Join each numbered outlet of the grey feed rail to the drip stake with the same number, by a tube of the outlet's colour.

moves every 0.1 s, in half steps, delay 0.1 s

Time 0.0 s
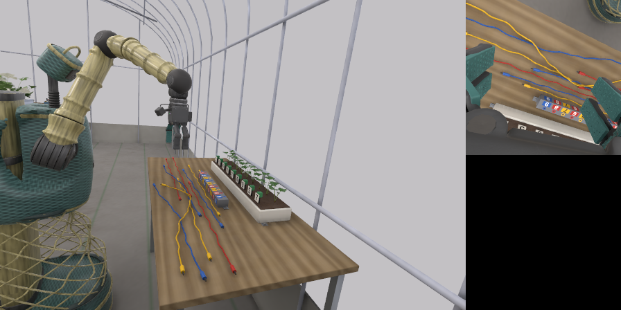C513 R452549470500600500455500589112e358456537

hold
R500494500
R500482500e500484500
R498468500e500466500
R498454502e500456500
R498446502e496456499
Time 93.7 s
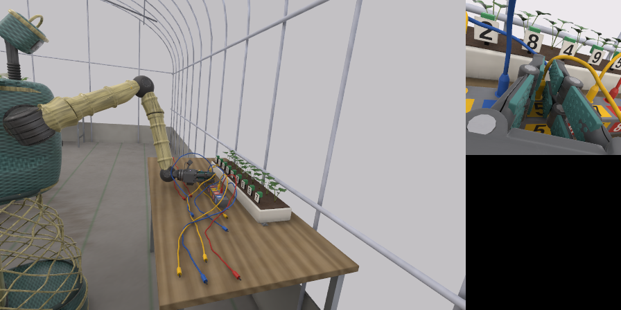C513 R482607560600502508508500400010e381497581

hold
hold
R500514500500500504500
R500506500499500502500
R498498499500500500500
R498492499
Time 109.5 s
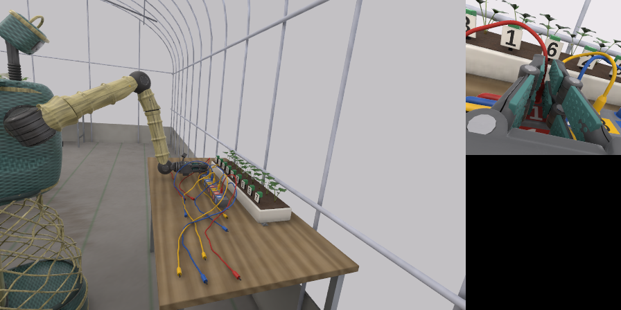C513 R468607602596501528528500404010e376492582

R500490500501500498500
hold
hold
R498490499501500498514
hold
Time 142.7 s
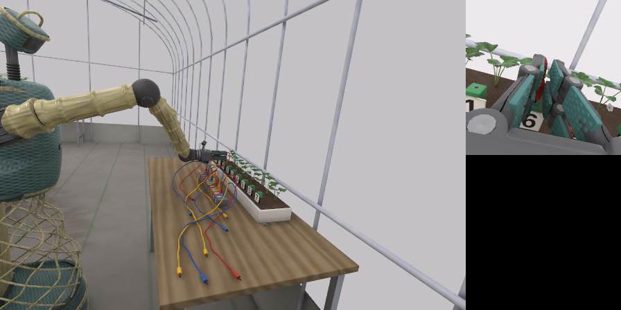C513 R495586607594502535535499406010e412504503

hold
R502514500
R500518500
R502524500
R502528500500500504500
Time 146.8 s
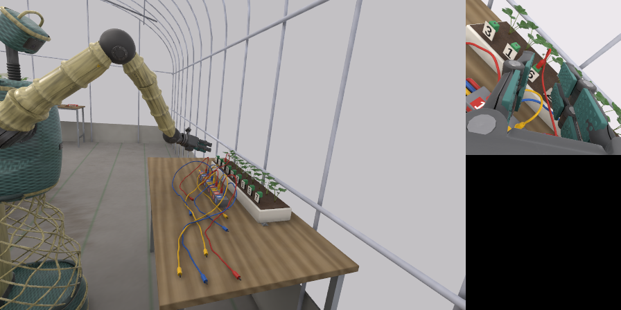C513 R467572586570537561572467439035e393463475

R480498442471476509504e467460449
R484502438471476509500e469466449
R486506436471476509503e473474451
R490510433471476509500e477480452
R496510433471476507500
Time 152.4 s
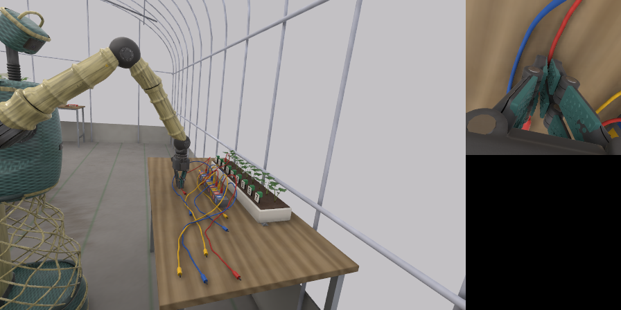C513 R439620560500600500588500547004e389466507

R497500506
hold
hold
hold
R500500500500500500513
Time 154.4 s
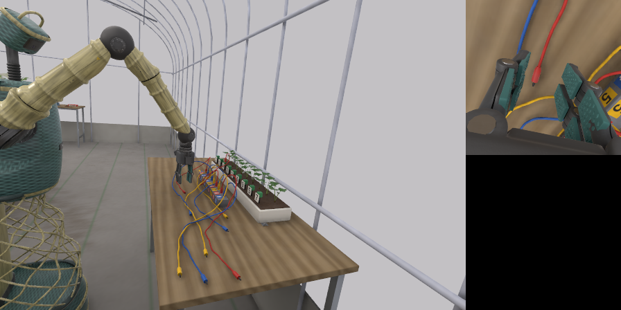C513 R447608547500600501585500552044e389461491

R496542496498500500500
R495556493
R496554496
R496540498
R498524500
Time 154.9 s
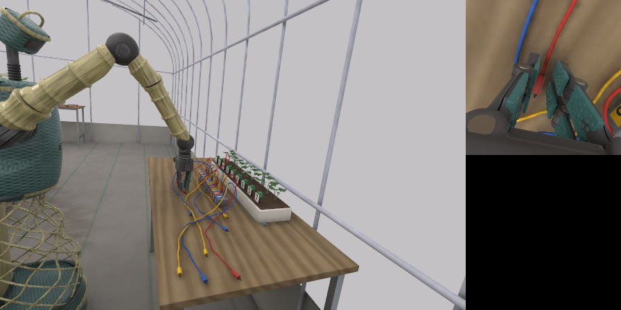C513 R446619546500600500585500552020e393467496

hold
hold
R500506500500500500480
hold
hold
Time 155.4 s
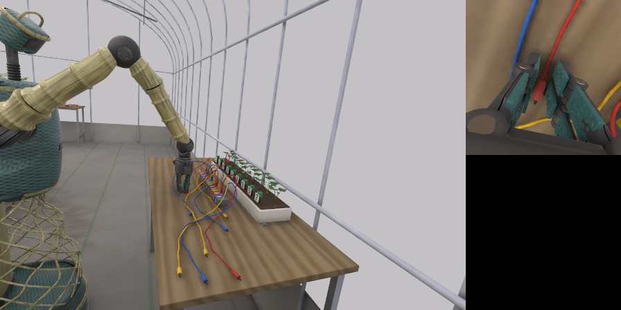C513 R447621545500600500585500552011e393468496

hold
hold
hold
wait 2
R500482502e495490487
R500458502504502498500e486474475
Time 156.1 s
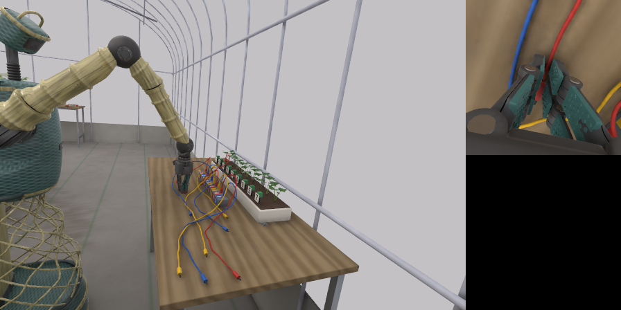C513 R446621545500600500585500552010e393467495

R499434506513510495500e476458455
R497422510523520492500
R499418512529522491500
R501418514529524491500
R500424516529524491500
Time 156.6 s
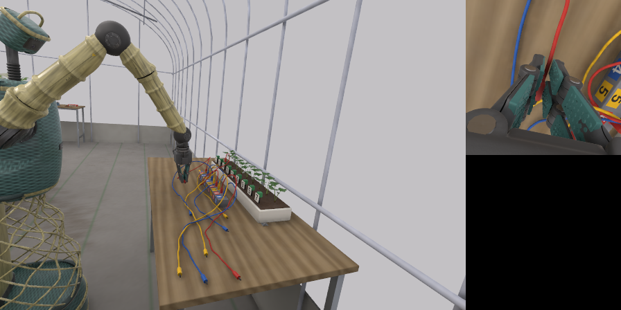C513 R447602548507598517591487539010e384454481

R500428518529522491500
R502434524529522491500
R503442530529524491500
R504450541529524489500
R507454549529522489500
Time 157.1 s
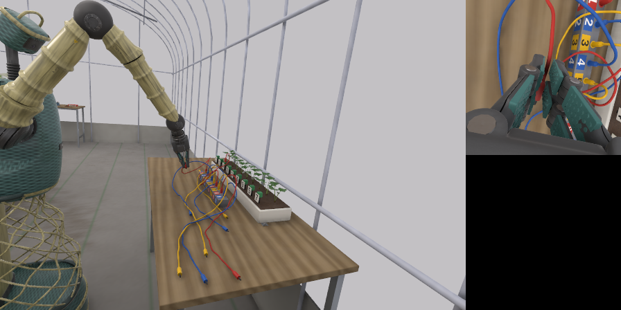C513 R447585554522590538595472512010e376446470

R507460555529522491500
R510466561529524491500
R509474571529524489500
R508480579529522489500
R512484584529522489500e502508560
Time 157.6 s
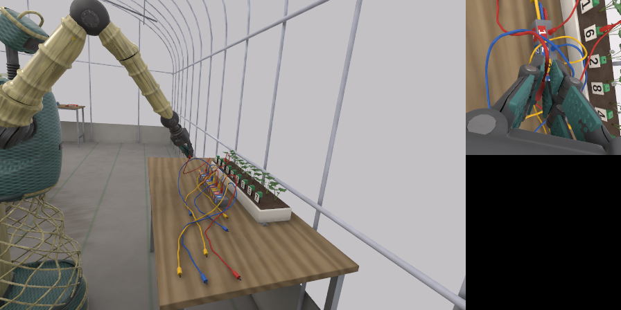C513 R449575571540575554592464483010e375446476

R514488586529524489500e503510573
R515490590529524489500e507516577
R520488588529524489500e509520577
R522490583529522489500e511526575
R527492575529522489500e513532572
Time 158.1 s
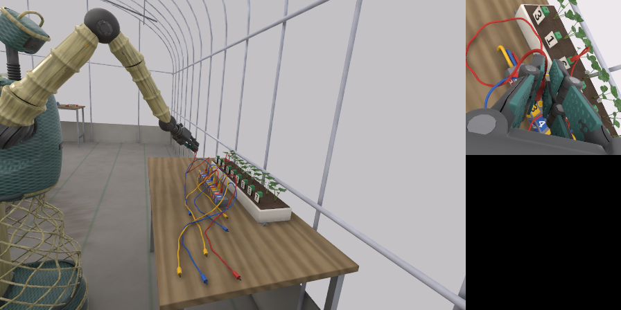C513 R454572594558555560581464454010e376450496

R529496569529524489500e518538566
R534498564529524489500e520542560
R541500554529524489500e525548557
R545502551529522489500e529554553
R552508547529522489500
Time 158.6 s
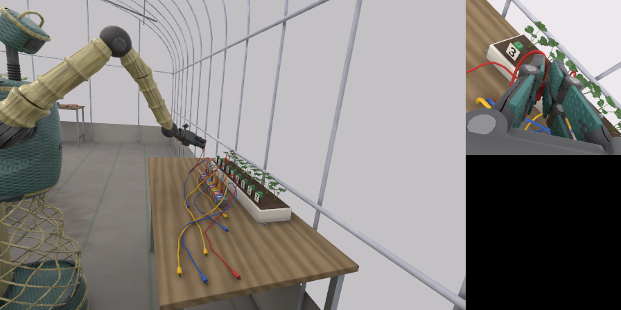C513 R463571610575533557566473430010e382461512

R558514546529524489500
R562520544529524489500e537578556
R562526540527524489500e535584556
R563530534527524489500e537592552
R562534528527522489500e536596546
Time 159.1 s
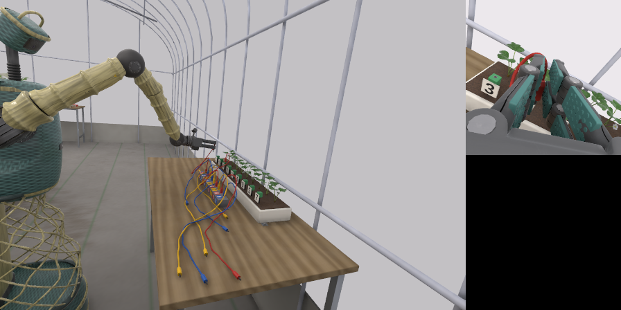C513 R479575622589512545546488412010e391482526

R550532521523518490500e529582537
R533524513517512494500e518560526
R515510508508506497500e509530513
hold
hold
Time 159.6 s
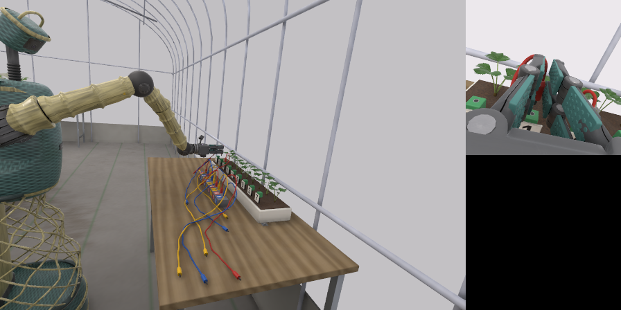C513 R489581626594500535535500406010e395495532

hold
R500510500
R498520498500500502500
R498522498
R500516498
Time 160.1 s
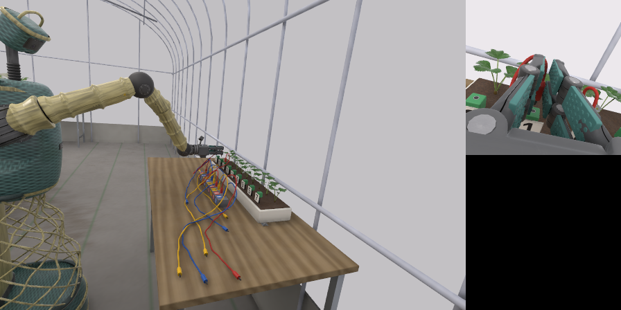C513 R489584626594501535535500406010e396497532

R502510500
R504508502
R504512502500500502500
R500518500
R500524500500500504500
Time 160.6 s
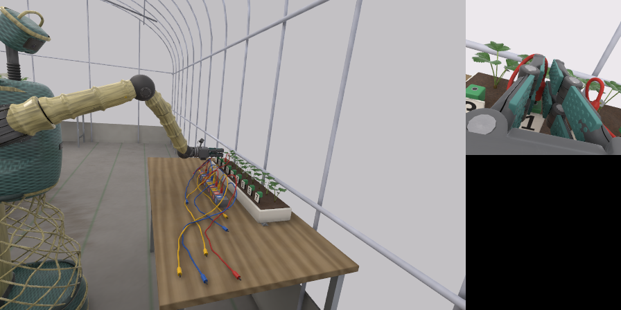C513 R489587626594502535535500406010e397499532

R502530502
R502532502497500506500
R502536502e499512508
hold
hold
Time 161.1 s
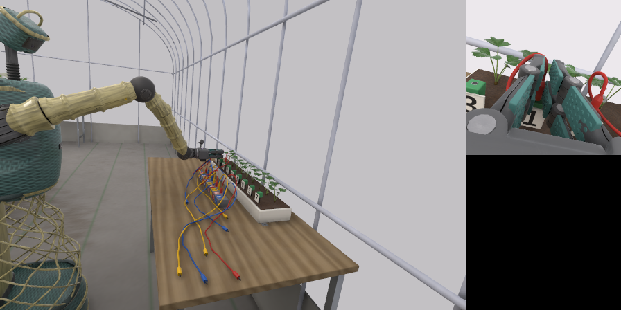C513 R489588626594501535535500406010e397501533

hold
R502520500498498504500
R500510500500498502500
R500502500500500500500
R500496500
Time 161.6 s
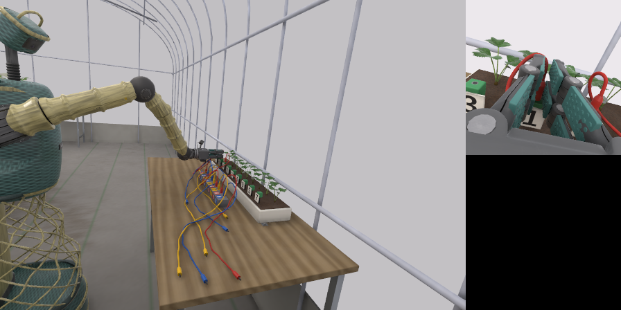C513 R489589626594501535535500406010e397500533

R500494502500500498500
hold
hold
R500494500500500500514
hold
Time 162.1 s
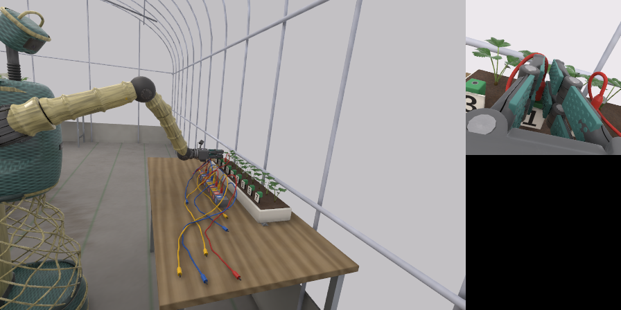C513 R489589626594501535535500406010e397500532

hold
hold
R496502500
R479496492
R457486486
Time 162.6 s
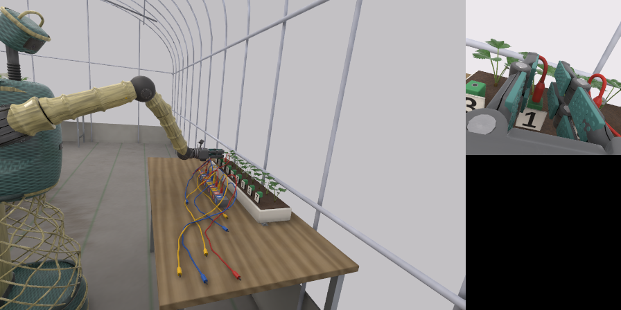C513 R488588626594500535535500406024e397499532

R442468480492492503500e478434482
R436452478481486510503e465404468
R440446472475482514500e460392454
R445452467472478515504e459396446
R447462451470478515500e460400436
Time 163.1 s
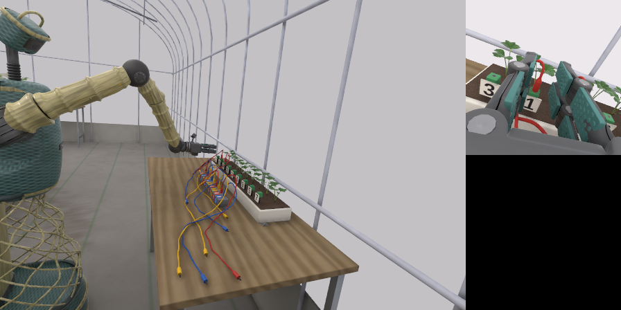C513 R473578619589512544545490411029e389476523

R442470436470478515500e459406428
R445476428470478515500e461414424
R449484425470478515504e463426424
R459492422470478515500e465436422
R466496420470478515500e469446423
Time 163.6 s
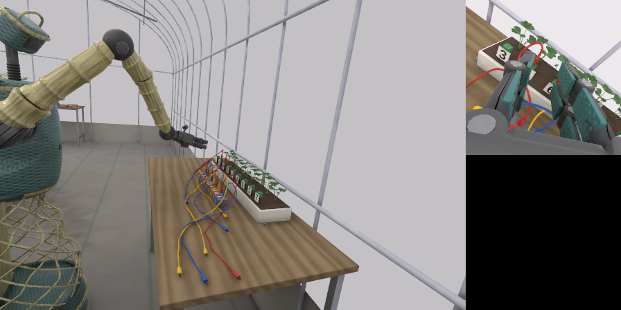C513 R459571602576536554564475427033e379455503

R476500415470478515500e475454423
R482506412470478517503e479462424
R493512409470478517500e485472422
R499516405470478515500e491482425
R503516406470478515500e495488429
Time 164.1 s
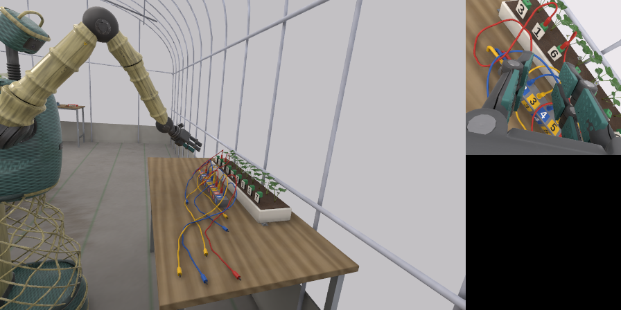C513 R454573579558560555580469449036e375446482

R505516406470478515504e496490437
R507518406470478517500
R507518406470478515500
R507518406470478515500
R507518406470478515504
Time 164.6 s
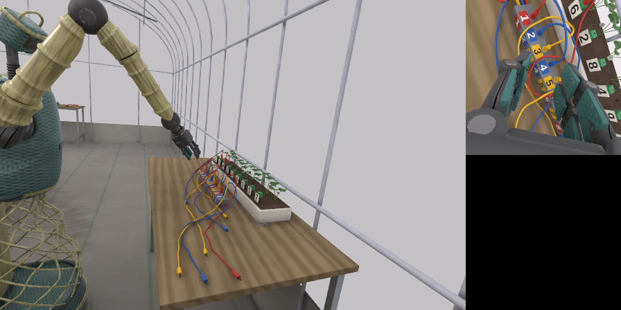C513 R456577554539580547592470475040e374445467

R507522408470478515500e503504472
R507526412468478515500e508508481
R506534418468480515500
R505540426470480515503
R502552438470478515500
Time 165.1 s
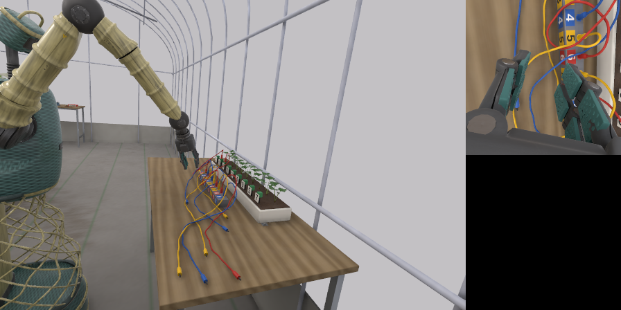C513 R457585531519594529598480501047e378448462

R503560446468478515500
R504570456468478515500
R501574466471478513503
R500566476477484510500e538538548
R500546484483490506500e527530533
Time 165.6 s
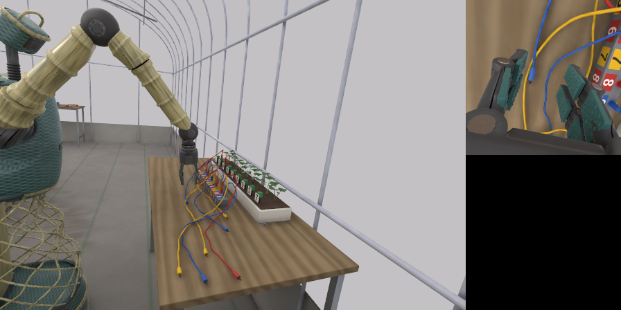C513 R458602518503600506597496524050e387457474

R499524492492494503500e514516519
Re505506511
hold
hold
hold
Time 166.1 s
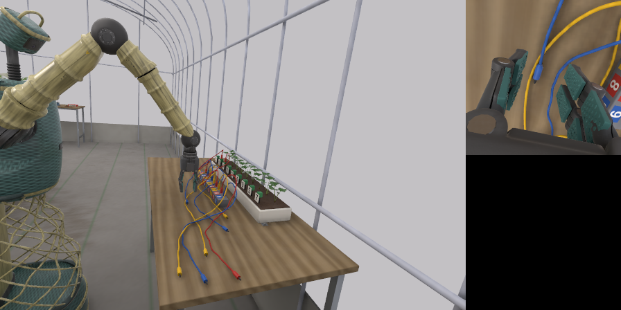C513 R458607517500600501596499528050e389459477

hold
R498522502500500500466
R496546502
R496560502498500502500
R496558502
R498542502
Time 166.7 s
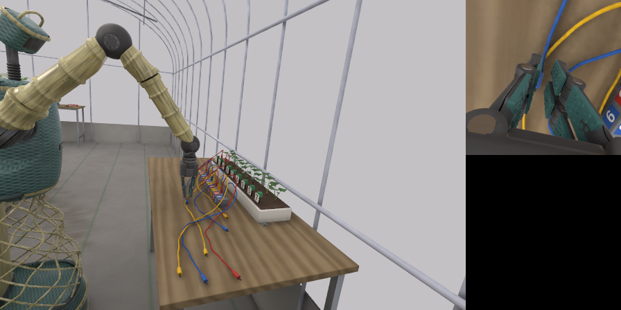C513 R457616517499600500596501528016e394465481

R498524500
R500510500
R500512500500500500484
hold
hold
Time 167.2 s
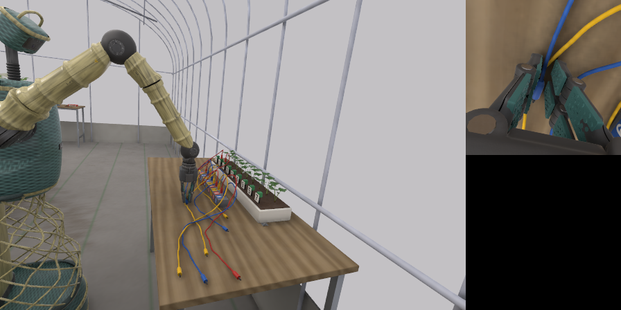C513 R457620517499600499596501527011e395466483

hold
hold
hold
R502488500e496494482
R504464500504500498500
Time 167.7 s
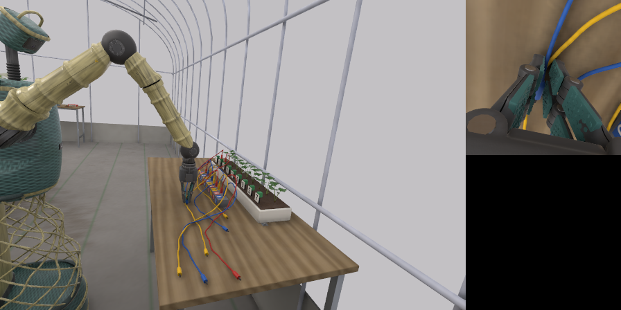C513 R457620517499600499596501527010e394465482

R504440496513508493500
R503426492521516490500
R503424490525522488500
R507428491527522487500
R509430493527522487500e461466410
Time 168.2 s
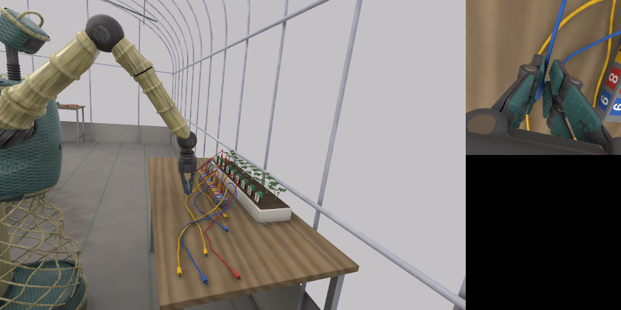C513 R458603516508599514598490515010e385454464

R507430493527522487500e462472412
R511434495527522487500e464478420
R514442497527522487500e467486428
R520446504525522486500e474494435
R525450508526522484500e480498442
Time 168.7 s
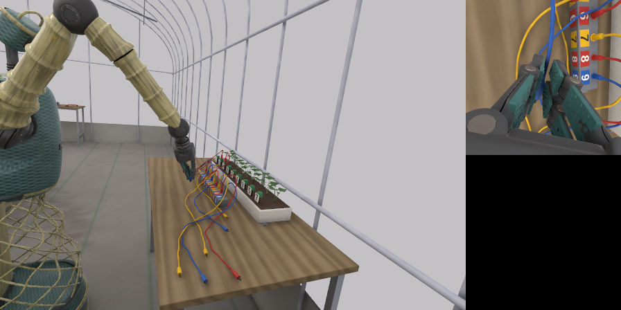C513 R461586514525590535597477490010e376449444

R529454515527522487500e489504451
R532460519527522487500
R540466526528522485500
R543470530528522485500
R549476535528522485500
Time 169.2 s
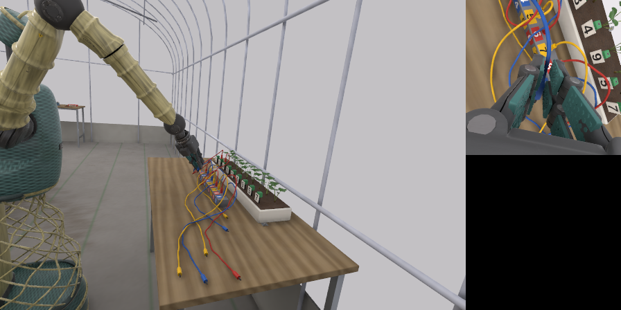C513 R470575520545575548589471464010e376452434

R552480539528522485500
R556484542528522485500
R556488544527522487500
R556490544528522485500e546548502
R556494544528522485500e548550507
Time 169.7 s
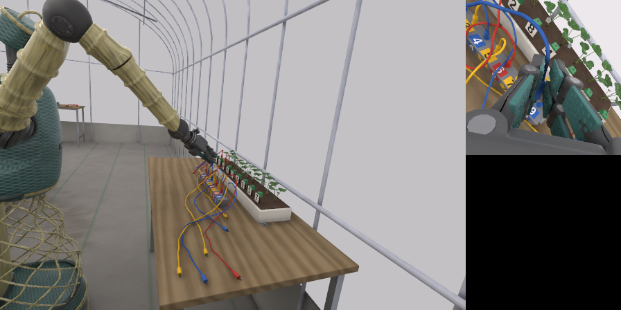C513 R485570530563556553575472440010e385462433

R556500544528522485500
R556504542528522485500
R554512539528522485500
R553516537528522485500e556574520
R553522537528522485500e555574530
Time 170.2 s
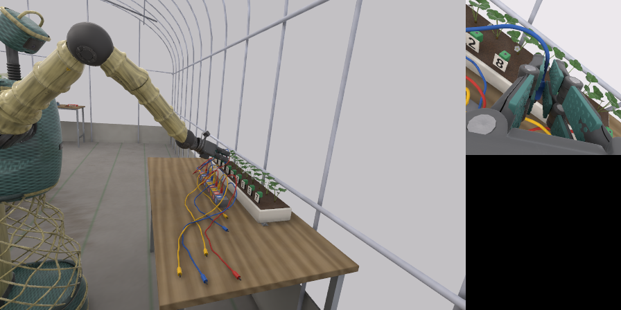C513 R500571541580534549557481420010e399478438

R553526537528522485500
R553532535528522485500
R549534533526520484500
R537528528521516488500
R526520521515512491500
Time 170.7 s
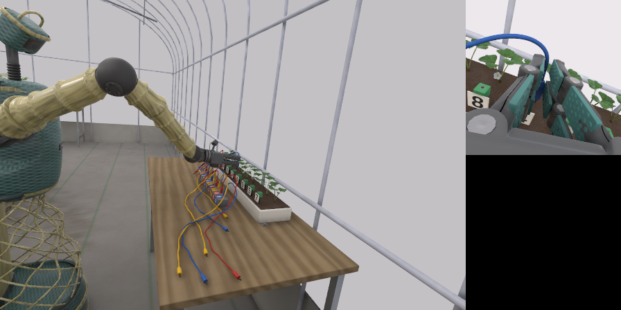C513 R514579549592512538539496408010e412498448

R513510511
R502504504502502498500
hold
hold
R500500502
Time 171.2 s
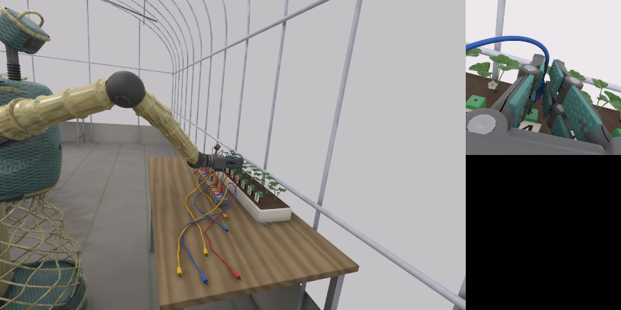C513 R517581551593508535535500406010e414502450

hold
hold
R500498502
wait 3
R496510500
R494520497e504506504
R494522497
R498516500500500502500
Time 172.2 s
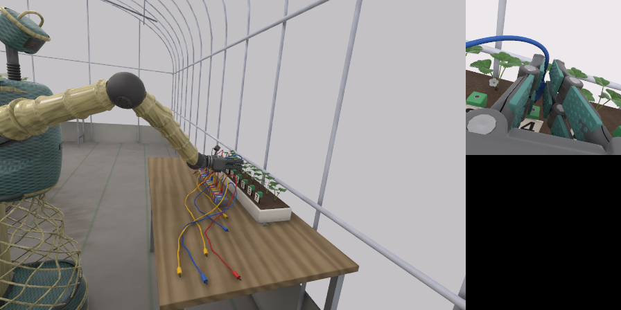C513 R516583551593508535535500406010e415503451

R502512500
R504506500
R502508500
R502512502
hold
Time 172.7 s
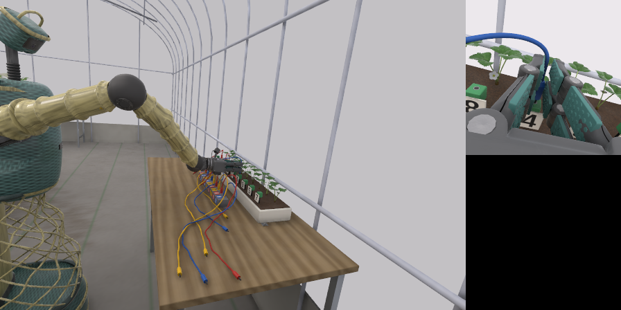C513 R516586551593508535535500406010e415504451

R502508502500500502500
hold
hold
R502512502500500502500
R502518502498500504500
R502524502
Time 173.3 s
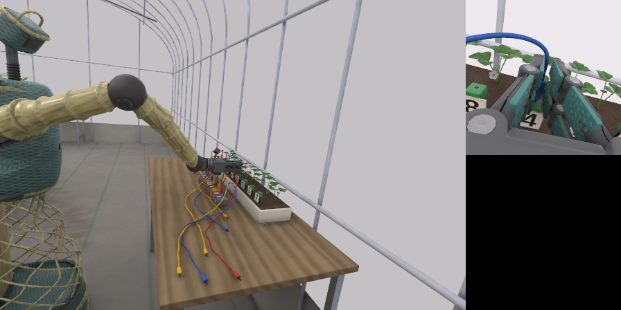C513 R516586551594509534534500406010e415504452

R502530502499500506500
R502534502
R502538502497498506500
R504538502
hold
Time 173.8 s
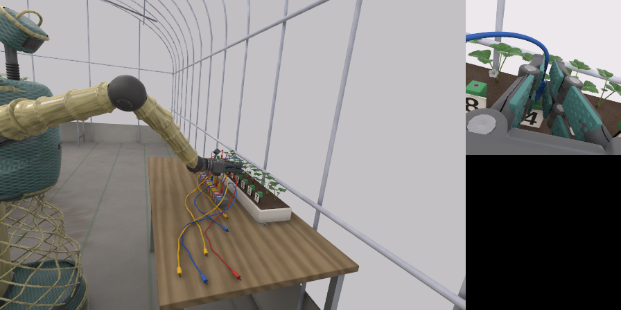C513 R516587551594509534535499406010e416505452

hold
R504542502499500508500
R504546502
hold
hold
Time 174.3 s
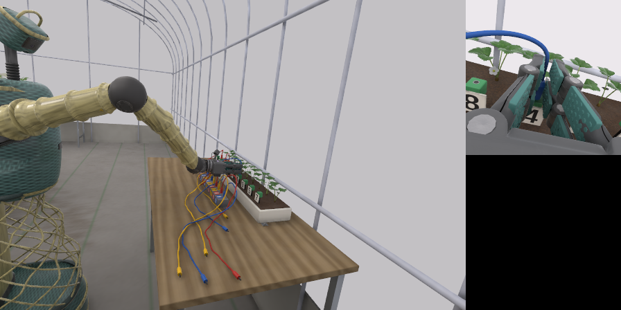C513 R516588551594509534534499406010e416506452

R504538502497498510500
hold
R504532502497498508500
R502520502500500504500
R502508500500500502500
R500500502500498500500e498494500
R500496502
R500494502502500500500
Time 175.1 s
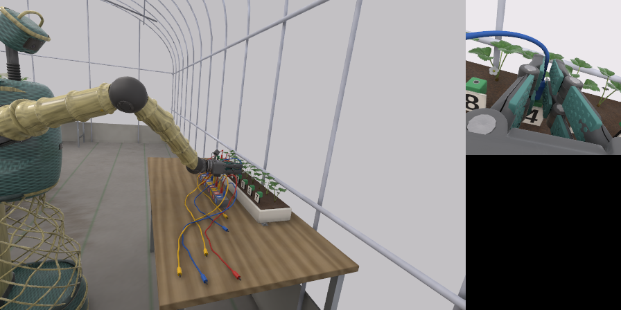C513 R516588551593508535535499406010e416505452

hold
hold
R500494502500500498513
hold
hold
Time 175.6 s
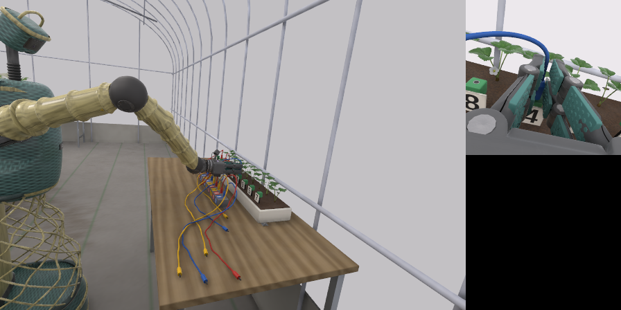C513 R516587551593508535535499406017e415505452

hold
R488500495
R467494489
R451482483496496502500
R445468483485488507500
